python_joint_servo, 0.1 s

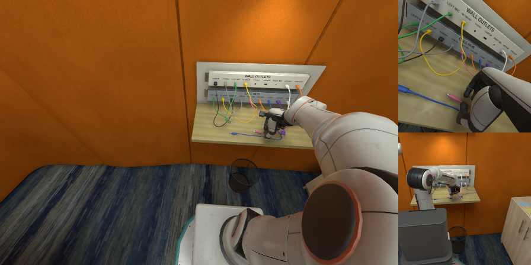R joints 26 -13 129 11 32 -33, 515 -158 896, 4 3 -100, 97 -25 3, 4, tips 24 48 155, 25 86 157, 9 62 105, -14 57 94, -30 56 85. Torso joints 353. Base. Camera 19 161 1418, 67 4 -74, 7 -100 0
arm.servo_j([0.456, -0.224, 2.249, 0.198, 0.552, -0.582])
arm.gripper.move(0.004)
arm.move_thumb(0.024, 0.048, 0.155)
arm.move_index(0.025, 0.086, 0.157)
arm.move_middle(0.009, 0.062, 0.105)
arm.move_ring(-0.014, 0.057, 0.094)
arm.move_little(-0.030, 0.056, 0.085)
torso.move(0.353)
base.move(0.000, 0.000, 0.000)

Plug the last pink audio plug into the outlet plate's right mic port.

arm.servo_j([0.452, -0.208, 2.237, 0.193, 0.565, -0.591])
arm.move_index(0.025, 0.085, 0.157)
arm.move_middle(0.008, 0.063, 0.105)
arm.move_little(-0.030, 0.056, 0.084)
